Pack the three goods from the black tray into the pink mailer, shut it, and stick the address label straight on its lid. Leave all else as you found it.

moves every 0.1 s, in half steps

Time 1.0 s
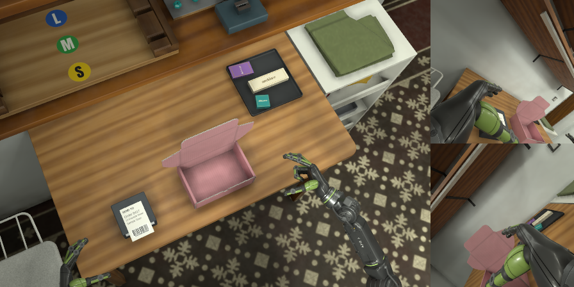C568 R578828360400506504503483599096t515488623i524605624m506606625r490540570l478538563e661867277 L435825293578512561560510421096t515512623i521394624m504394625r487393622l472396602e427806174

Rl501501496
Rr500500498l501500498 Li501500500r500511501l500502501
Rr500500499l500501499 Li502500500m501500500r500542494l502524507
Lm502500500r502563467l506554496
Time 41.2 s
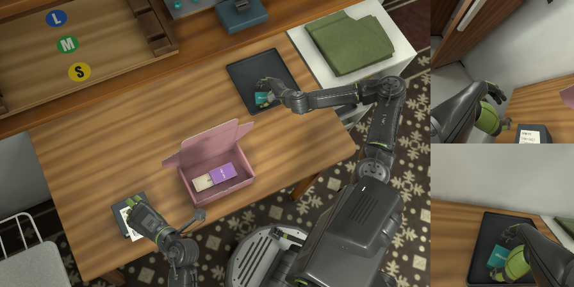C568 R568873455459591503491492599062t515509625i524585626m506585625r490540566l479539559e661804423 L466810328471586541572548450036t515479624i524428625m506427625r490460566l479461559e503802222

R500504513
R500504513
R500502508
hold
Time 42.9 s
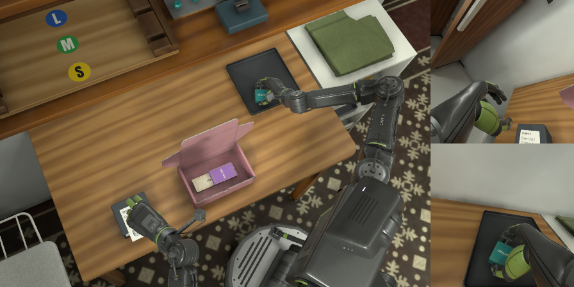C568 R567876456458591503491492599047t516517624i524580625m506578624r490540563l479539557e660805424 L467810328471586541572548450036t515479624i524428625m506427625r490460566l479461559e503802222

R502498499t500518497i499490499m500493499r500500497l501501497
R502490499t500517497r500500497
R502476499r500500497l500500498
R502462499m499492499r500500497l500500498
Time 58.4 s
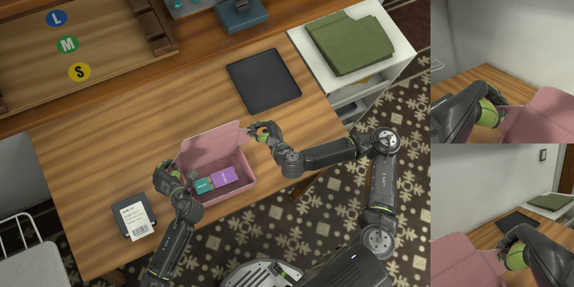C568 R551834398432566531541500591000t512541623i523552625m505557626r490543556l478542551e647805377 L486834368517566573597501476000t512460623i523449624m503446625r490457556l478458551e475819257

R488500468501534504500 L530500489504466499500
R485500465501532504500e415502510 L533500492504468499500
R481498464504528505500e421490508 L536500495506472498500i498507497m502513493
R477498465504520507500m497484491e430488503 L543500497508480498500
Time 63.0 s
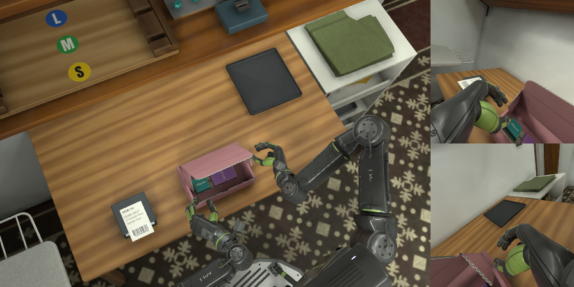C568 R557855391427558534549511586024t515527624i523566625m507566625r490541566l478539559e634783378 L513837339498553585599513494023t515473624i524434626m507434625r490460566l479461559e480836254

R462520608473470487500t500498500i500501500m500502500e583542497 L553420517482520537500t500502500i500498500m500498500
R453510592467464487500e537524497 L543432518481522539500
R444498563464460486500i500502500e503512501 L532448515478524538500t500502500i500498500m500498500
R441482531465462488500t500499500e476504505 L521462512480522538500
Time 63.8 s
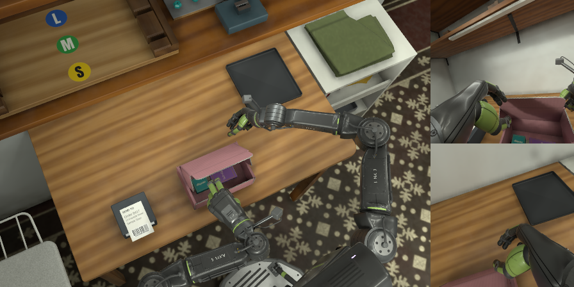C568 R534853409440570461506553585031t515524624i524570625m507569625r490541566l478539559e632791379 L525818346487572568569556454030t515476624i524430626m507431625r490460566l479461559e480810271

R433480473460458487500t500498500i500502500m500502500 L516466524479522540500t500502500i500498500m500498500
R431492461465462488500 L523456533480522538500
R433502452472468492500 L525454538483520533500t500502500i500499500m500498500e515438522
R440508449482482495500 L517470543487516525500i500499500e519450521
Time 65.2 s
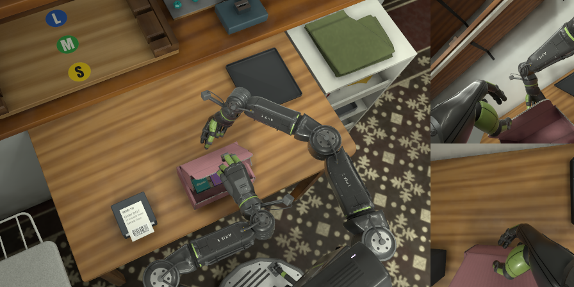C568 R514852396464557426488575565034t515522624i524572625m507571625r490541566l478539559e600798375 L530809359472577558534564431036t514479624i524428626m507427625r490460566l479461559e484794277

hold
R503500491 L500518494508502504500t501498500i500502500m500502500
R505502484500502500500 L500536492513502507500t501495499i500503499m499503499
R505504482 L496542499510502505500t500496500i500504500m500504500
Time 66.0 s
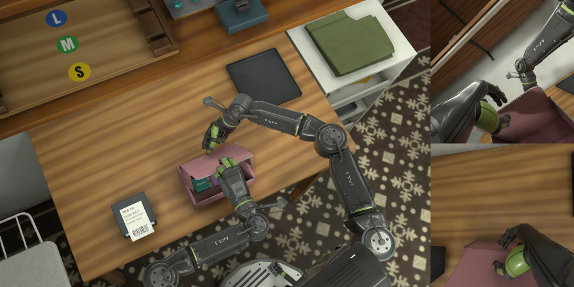C568 R515854391463557427488576565034t515522624i524572625m507571625r490541566l478539559e605798376 L528820362470571563530570436023t515472624i524434625m506433625r490460566l478461559e483801277

R506502486 L495512510t500498500i500504500m500504500r500500501l501500500
R503500489 Lt500501500i500499500m500500501r500500501
Lt500494498i500503499m500503499r500500499l501500500
L499498496t499500501i500501500m500501500r500500501l500500501
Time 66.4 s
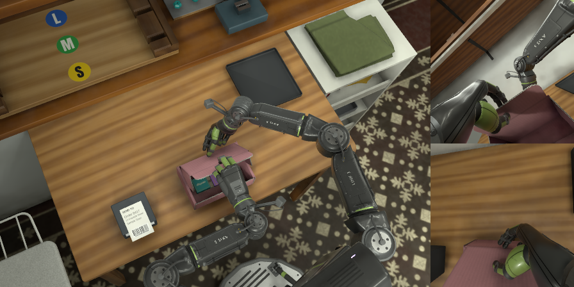C568 R516855389463557427489576565034t515522624i524572625m507571625r490541566l478539559e607798377 L528821364470571563530570435015t516467623i523437624m506437624r490460565l479461559e484802277

Lt500498500i500502500m500502499r500500499l500500499
Lt500501502i500501501m500502501r500500501l500500501
Lt500498501i500503501m500503501
Lt500498501i500504501m500503501
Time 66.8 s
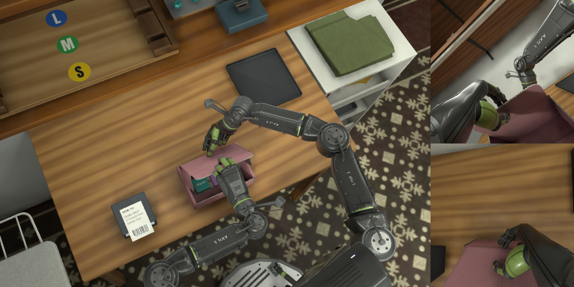C568 R516855389463557427489576565034t515522624i524572625m507571625r490541566l478539559e607798377 L527821364470571563530570435012t515467624i524439626m506439625r490460566l479461560e484802277

Lt500495500i500506500m500505500
Lt500495500i500507500m500505500
Lt500495500i500507500m500505500
Lt500495500i500506499m500505500
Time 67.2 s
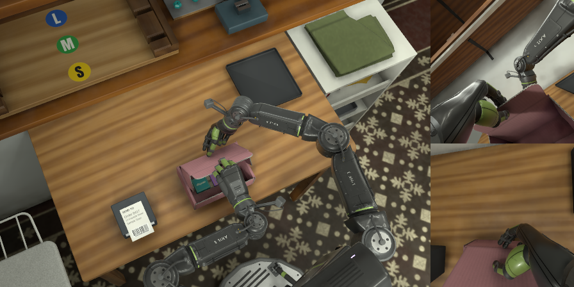C568 R516855389463557427489576565034t515522624i524572625m507571625r490541566l478539559e607798377 L527821363470571563530570435001t515462625i524446627m506445626r490460566l479461560e484802277

R501498496 L501498497503500501500t500497500i500503499
R503498495 L504504492515500508500t501490496i498506497m499503497r500500499l500500499
R502498493 L506512486529500512500t502481492i497510496m499506496r500500497l500500497
R502498493 L507516481534500517500t503477490i497513495m499509495l501500497e502534499
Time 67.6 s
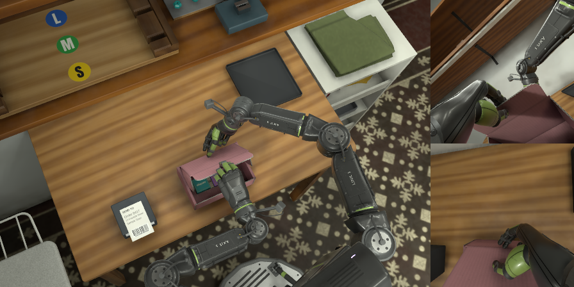C568 R516855389463557427489576564034t515522624i524572625m507571625r490541566l478539559e607798377 L528822362466560573526580446000t515459624i524447626m506446625r490460564l479461558e484806277

R502498493 L507516481535500518500t503479491r500500497e505530503
L507518483535500518500t502480491i496514494m499510495r500500497l501499497e508534504
L506520486536500516500r500500497
L505520488536502516500r500500497l500500498e509556495
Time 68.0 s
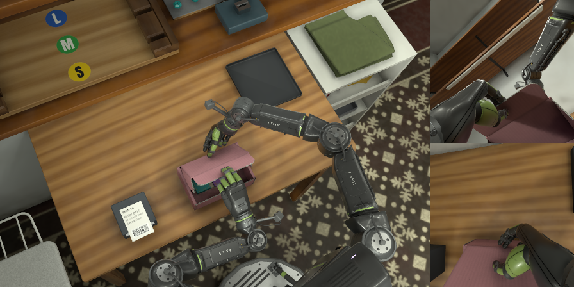C568 R516855389463557427489575565035t515522624i524572625m507572625r490541566l478539559e608798377 L529825360460534585515594470000t515459624i523447626m505446625r490460561l479460555e485813278

Rm499500500 L503522489535500518500r500500497l500500498e510574486
L503528491535500518500e516582483
L502534493534500517500e519582480
L499542498532500515500r499499498l500499498e523576480
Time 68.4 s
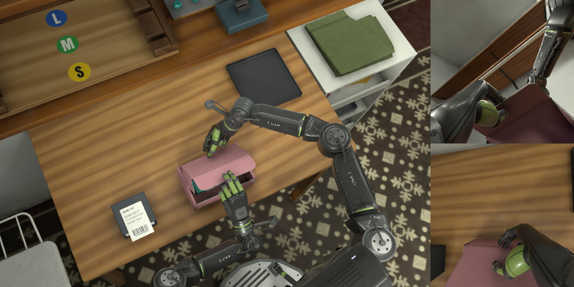C568 R516854389463557427489575565035t515522624i524572625m506572625r490541566l478539559e607798377 L530829357458506591503600495000t514458623i523446626m505446625r491460558l479460553e488829274

Rm499500501 L497548503528500514500e527566485
L493550511516500510500t503482493m501511494e525556486
L490546516506500505500i498515494r500498499l500499499e521546487
L492530513e514526491
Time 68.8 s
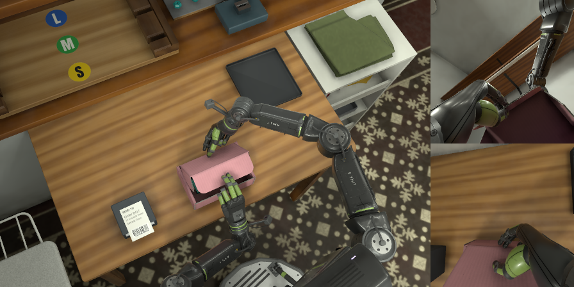C568 R516854389462557427489575565035t515522624i524572625m506572626r490541566l478539559e607798377 L529837359458492590498600507000t515461624i525447626m507446624r490458556l478459551e493841271

Rm499499500 Lt502479491m499509496
hold
Rm499498500
Lt501483493i496510496m499507497
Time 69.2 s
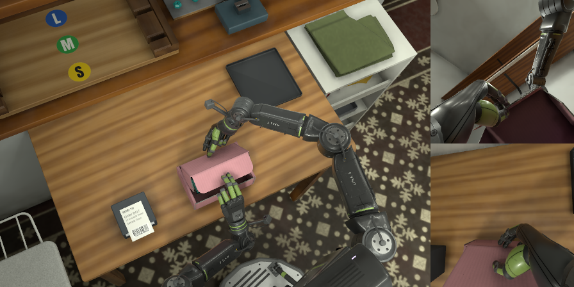C568 R516854389462557427489575565035t515522624i524572625m506573626r490541566l478539559e607798377 L529837359458492590498600508000t516461624i526447626m507446624r490458556l478458551e494842270

L499510504t500494498i499503499m499502499
L499516504t500501500i500499500m500499500
R504502492 L499518503t500503500i501497500m500497500
Rt500499500i500501500m500499500 L499516503494500500500t500501500i500500499m501500500
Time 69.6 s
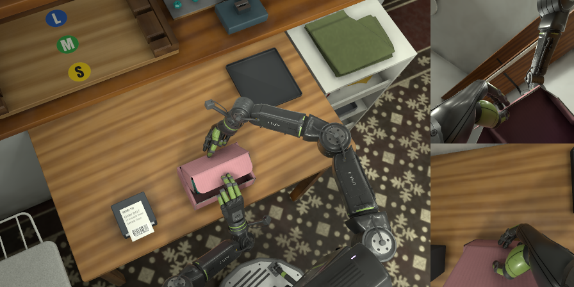C568 R516854389462557427489575565035t515522624i524572625m506572625r490541566l478539559e607798377 L529840359458493590498600507006t515464625i526443627m507442625r490458556l478458551e494843270

L500514500494502500500t500501499i500500499m500499499
Rt500497500i500502500m500502500 L501514497493502498500t500505500i500495499m500496499r500500501l500500501
R504500492502498499500i500502500m499503500 L501518497488500495500t500509499i499489499m500492499r500500503l500502504
R503498491504496499500t500496500i500504500m499505500 L501520497481500493500t500507500i497493499m499493500r500501503l500501503
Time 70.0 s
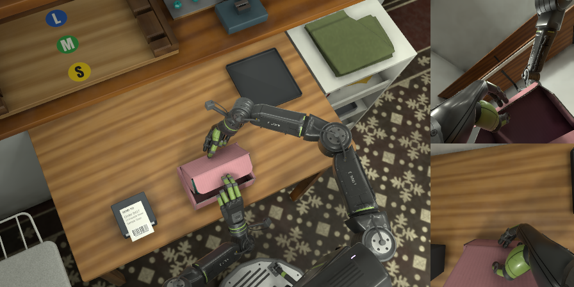C568 R516854388463558427488574566039t515519624i524574625m506573625r490541566l478539559e608798377 L529843359459499591500600501022t515470624i526433626m508433625r490458558l478460553e494844269

R503500491504496499500i500503500m499506500 L503520495479500492500t500506500i498493498m499493500r500502507l501502505
R503502491504496499500t500495500i500504500m499508500 L503522495478500490500t500504501i497495499m498495500l500500503
R506504492504494499500t500495500i500503500m499508501 L501520496478500490500t500503500r500501505l500500503
R506504492504492499500t499492500i500505500m499511501 L499518496476500489500t500503500i498497500m499499500l500500502e489496493
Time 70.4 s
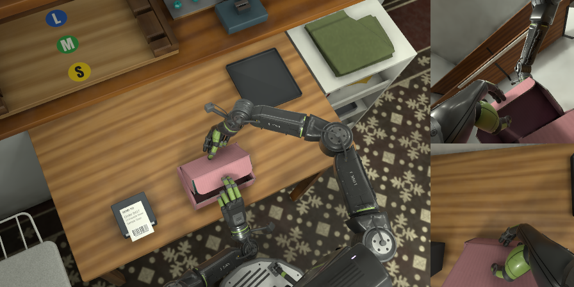C568 R517854387465560428485572568048t516515624i524579625m507576624r490541566l478539559e608797377 L531848357460516590507599486035t515475624i523426625m506423625r490460565l478460557e493845266

R505506490506492498500t498493500m499511502 L498518494473500487500m499502500e490494495
R505508490506494498500t498492500i500504500m499513502 L498518494473498487500t500501500i500497500m500500499r500500501l501501502e491496492
R507508489506494500500m498514502 L497516497473498487500t500495499i501501500m500504499r500500499l501500501e492494494
R507510489509494501500t499494500i500503500m498516502 L496516499471500486500t501491498i501504500m500507499r500500497l501500498
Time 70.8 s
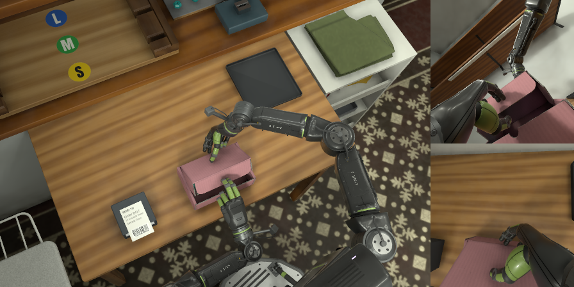C568 R517854386468564430481568571059t515507624i524583625m507580624r490541566l478539559e609796378 L531852356462536585515593467035t515474624i523425625m506421624r490460565l479461559e491844265

R507510487511494501500t500498500m498517502 L496512499469500487500t501491498i501505500
R507512487509494501500m498517502 L498510501469500487500t500494499m500506500r500500497l500500497
Rm498518502 L500506500481500491500t499509502i501501501m500502501r500500502l500500502
R506514494501500497500t498499500m498518502 Lt499511502r500499503l500500502
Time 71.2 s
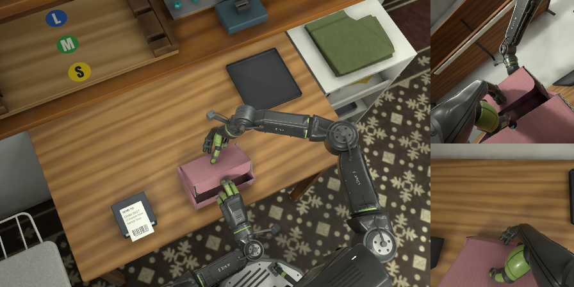C568 R517853385468567433478563574061t516507625i524585625m506582624r490541566l478539559e611795378 L531854355465552578522585453028t515472624i523429625m506428625r490460564l479461558e489842264

R505514494t498499500m498519502
Li500498501r500500501l500500501
R505514494499498498500t498497499i500502500m498522501 Lr500500501
R504508499504500501500m498523501
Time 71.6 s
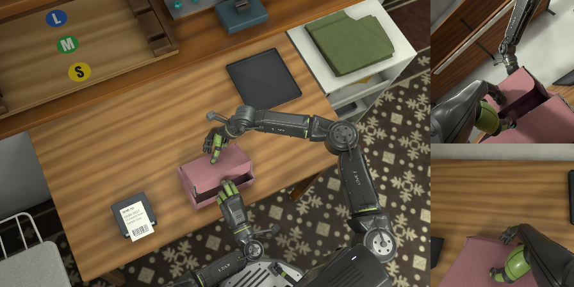C568 R517853385468568434477563575062t516507624i524586625m506583624r490541566l478539559e612794378 L531854355465552578522585452034t515478624i523429626m506428625r490460566l479461559e489842264

R503502501509500503500t497497500m498523501 L498502501
R502508499509498503500t497498500m499515500 L499510498496498499500i501498500
R503512495508494504500m501489500 L505518494493496498500i501497500
R506516494506492500500t496502500m502485500 L508520491493496498500
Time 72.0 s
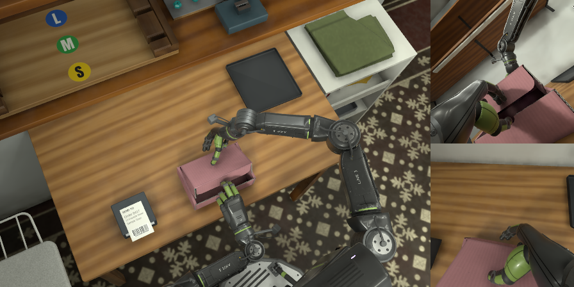C568 R518855385468571437474558578074t517502624i524587625m505596626r490541566l478539559e613794378 L532857354464555576523584450034t515478624i524429625m506428625r490460566l479461559e490844264

R506518494508492500500t495504500m501488500 L508520491492498496500e505504503
R506516492513492502500t494505500 L506520492492498496500
R506512492518492505500t496505500m500500499 L505516490491500497500
R506508492519494507500t497510500i500498500m500499499r500500499l501500499 L508510485492500496500i501496501
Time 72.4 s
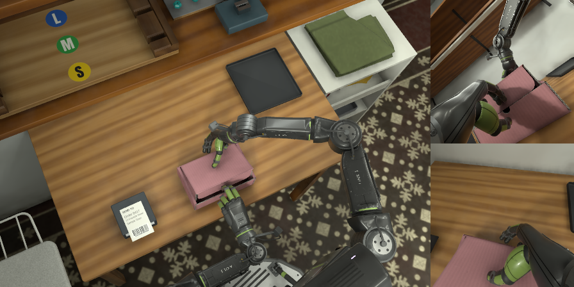C568 R518857385470576442469550581071t518501624i524587625m506588625r490541566l478539559e614794378 L533861352466560572526580445033t515478624i524430625m506429625r490460566l479461559e491845264

R506506494519498507500t497512501i500497500m500498500r500500498l501500498e511486501 L509500482m500499500
R505506494517500507500t497510501i500498500m500498500e508482500 L509496481497500499500
R502504493517498507500t497503500i500502500m500501500r500500501l500500501 L508494479i500496501
R504504492519498509500t497498500i500505500m500503500 L510490478i499501500
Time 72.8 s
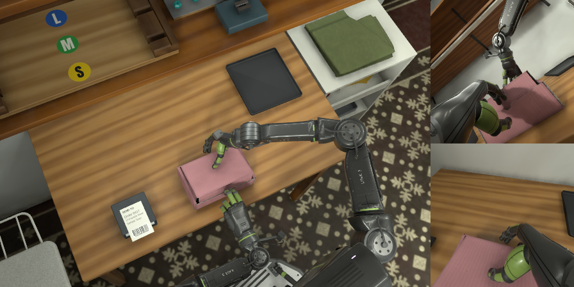C568 R519858384466580451466538586066t518506625i524586625m506587625r490540565l479539559e617791379 L535861348466562571527579444036t515478624i524425626m506428625r490460566l479461559e491846263

R504504492524500511500t497497500i500505500m500504500r500500502 L510488478i499502499
R505506490527500513500t496497500 L510486478
R505508488529500512500t495495499i500503500m500503500 L509484481i500501500e499496503
R505510488529500514500t494495499 L507482483e499492504
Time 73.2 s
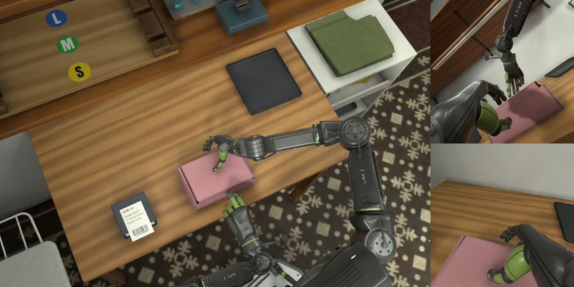C568 R519859384459585467464518592074t518503624i524591626m506592625r490540566l479539559e620789379 L537858344466562571527579444035t515478624i524428626m506428625r490460566l479461559e491847262

R505510488529500514500t494495499i500502500 L507482487
R501508491520498511500t494497500 L504486492
R500502494t494498500 L501490496
R499490498 L499492498
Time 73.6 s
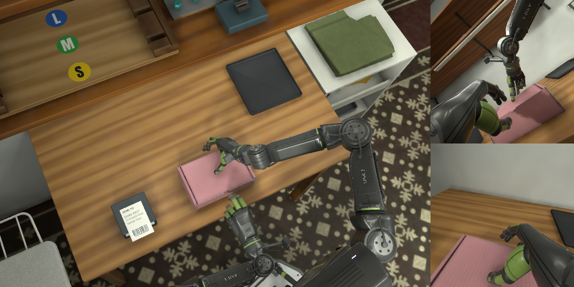C568 R520860383454586476463506593078t515499624i524592626m506592625r490540566l479539559e622791379 L538855343466562571527579444035t515478624i524428626m506428625r490460566l479461559e491846263

R498476501t494499500 L499494498
R498454501t499501500 L499494498
R498442501t503502500 L499492498
R499448503t504502500
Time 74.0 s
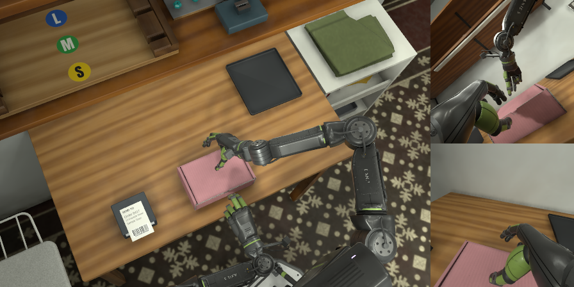C568 R519851384454586477463505593077t513500624i524592626m506592625r490540566l479539559e623787379 L538854343466562571527579444035t515478624i524428626m506428625r490460566l479461559e491845263

R499460503
R498478501t501501500
R499490498
hold
hold
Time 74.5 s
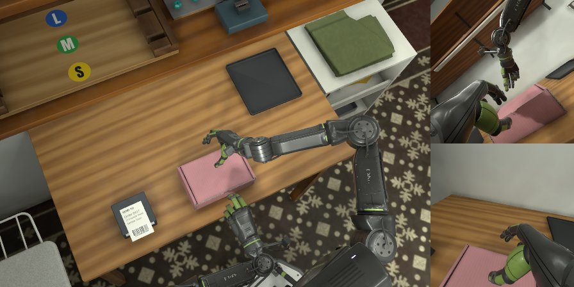C568 R519847384454586477463505593076t515501624i524592626m506592625r490540566l479539559e624785378 L538854343466562571527579444035t515478624i524428626m506428625r490460566l479461559e491845263

R504496499t500501500 L484496488
R508496500500498500500t500506500i500498500m500497500r500500499 L466492477502502499500i500501500
R511494501t500505500i500496500m500495500r499500500 L453490471e457474455
R511494501502496499500t500505500i500496500m500495500 L448490468503504501500t500499500i500501500
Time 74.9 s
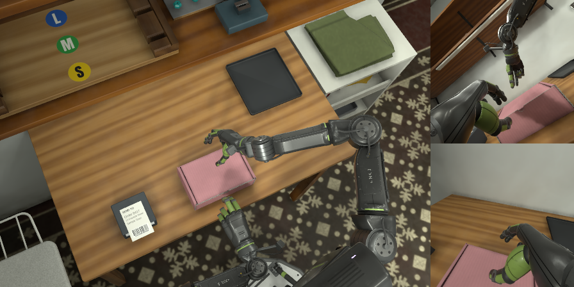C568 R521846385454586476462505592069t515506624i524590625m506590625r490540566l479539559e626784378 L531853339467561572526579445034t515478624i524429626m506428625r490460566l479461559e485842256

R511494501t500504500i500495500m500495500 L446490469m500501500
R509494501501496502500t500505500i500495500m500495500 L446490469500504500500i500501500m501500500
R511494501t500504500i500495500m500495500r501500500 L446490469502504499500m500501500e462460432
R511494503502496499500t500504500i500495500m500495500 L446488467503504501500e466456431
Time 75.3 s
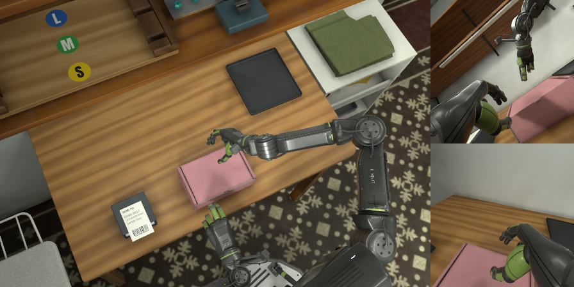C568 R523846385454586475459505591058t515511624i524584625m506583625r490540566l479539559e629784378 L519851333469560573524580445033t515477624i524430626m506429625r490460566l479461559e476835242

R511494503t500504500i500495500m500495500 L446488467503504501500e471458425
R511496503500496500500t500504500i500495500m500495500 L446490467502504499500t500499500e478460423
R511494501500496500500t500504500i500495500m500495500 L448490466503506501500e484458421
R511494503502496499500t500504500i500495500m500495500 L448488466503506501500t500499500i500501500
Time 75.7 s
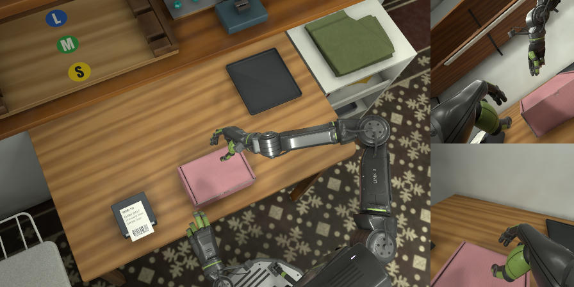C568 R525845386455586475457504590047t515516624i524578626m506577625r490540566l479539559e631784378 L508849326471559575521581445032t515477624i524430626m506429625r490460566l479461559e471826226

R513496502502496499500t500504500i500495500m500495500 L448488466502506499500
R513494502501496502500t500504500i500495500m500495500 L448486466502506499500
R511494503501494502500t500504500i500495500m500496500 L448486466503504501500
R511494503500494500500t500504500i500495500m500495500 L448488466503504501500m500501500
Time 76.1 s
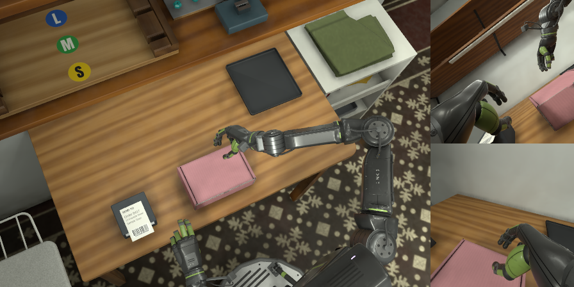C568 R527844387456586474453503588036t515520624i524571626m506570625r490540566l479539559e634784378 L496847319474558577519582445031t515476624i524431626m506429625r490460566l479461559e471818208

R511494503502496499500t500504500i500495500m500496500 L448488466503504501500
R511494503502496499500t500504500i500494500m500495500 L448486466501504502500
R513494502500494500500t500504500m500496500 L448486468500504500500
R514494504501494502500t500510500i500494500m500495500 L450484467502502499500
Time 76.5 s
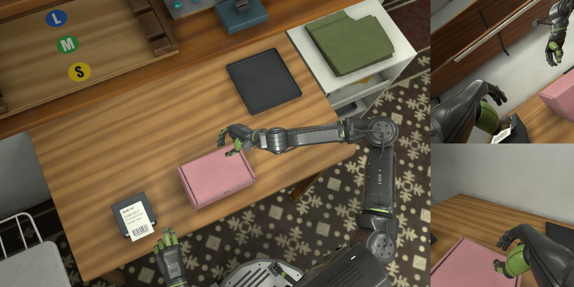C568 R530843387457586473450503587024t515525624i524564626m506565625r490540566l479539559e637784378 L484844312476557579517582445031t515476624i524431626m506430625r490460566l479461559e475811194

R516494505503494501500t500505500m500496500 L451484469503502501500
R516494505502494499500t500505500i500494500m500495500 L456486472
R518492505502494499500t500504500m500496500 L459488475500502500500
R523490507500494500500t500505500i500494500m500495500e522492495 L463490476
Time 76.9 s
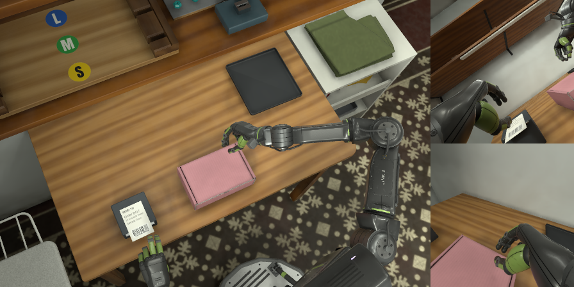C568 R533842389458586472446501584011t515532624i524558626m506559625r490540566l479539559e641784377 L474842306477556579516583446031t515476624i524431626m506430625r490460566l479461559e479807185

R533488511500492500500t500505500i500494500m500495500 L468490478
R537486512503492501500t500505500i500494500m500495500 L473490481502502499500
R527492506503494501500t500505500m500495500 L486494488
Rt500505500
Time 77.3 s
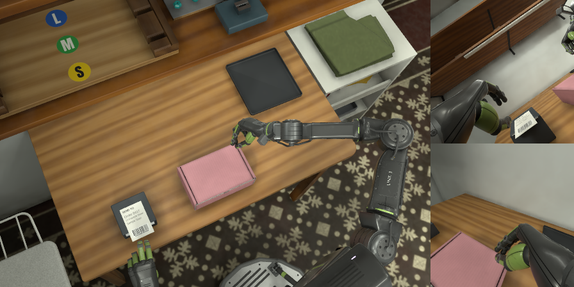C568 R539840391459587471442500581000t515539625i524552626m506553625r490540566l479539559e648784376 L468840302478556580515583446031t515476624i524431626m506430625r490460566l479461559e482804182

Rt500502499i499498499m500499499
Rt501509497i499495498m500496498r500500499l500500499
Rt501516493i498492496m500492496r500500497l500500497
Rt502516494l501500497
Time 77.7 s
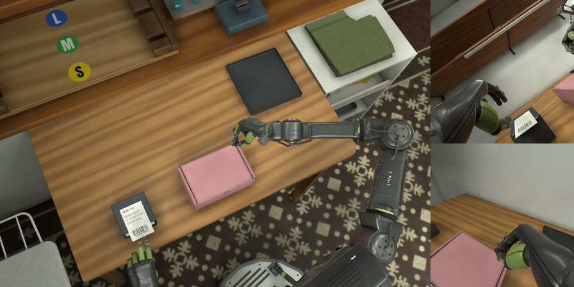C568 R539840391459587471442500581000t515542624i524549625m506550624r490540565l479539558e648784376 L468840303478556580515583446031t515476624i524431626m506430625r490460566l479461559e482804182

R504498499t501506498i499497499m500497499r500500497l501501497 L504496501
R504498501t500502500i499499500m499499500r500500497l501501498 L504496501
Rm499500500l500500498 L504496501
Rt500502499r499501498l500500498
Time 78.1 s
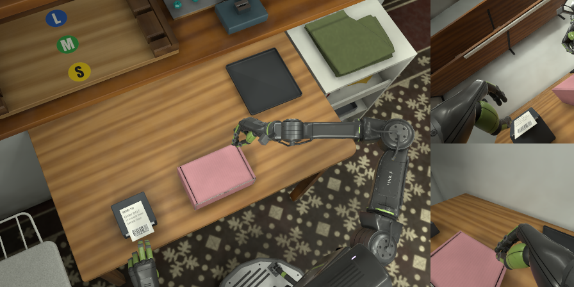C568 R539840391459587471442500581000t515542624i524551626m506550625r491540561l479540555e648784376 L468840303478556580515583446031t515476624i524431626m506430625r490460566l479461559e482804182

Rl500500499
hold
Rt500503499m500499499l500500501 L503510501
L499538504
L498562507
